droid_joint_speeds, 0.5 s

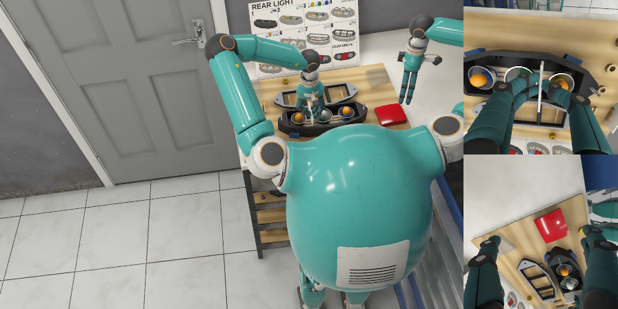R joints 101 85 -77 118 105 -87 -105, 404 -267 1026, 1 1 -100, -95 32 0, 126, tips 0 -75 145, 12 74 147, -12 74 147. L joints 129 50 -109 117 -66 57 172, 374 58 975, -2 -5 -100, -3 100 -5, 0, tips 0 8 144, 12 -7 146, -12 -7 146. Torso joints 467. Base. Camera -637 251 2099, 61 7 -79, -5 -99 -12

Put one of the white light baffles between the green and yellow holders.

[0.00, 0.00, 0.00, 0.00, 0.00, 0.00, 0.00, 0.00, 0.000, 0.000, 0.000, 0.000, 0.000, 0.000, 0.000, 0.000, 0.000, -0.05, 0.00, 0.01, -0.03, 0.04, 0.01, -0.06, 1.00, 0.000, 0.000, 0.000, 0.000, 0.000, 0.000, 0.000, 0.000, 0.000, 0.000, 0.000, 0.000, 0.000]
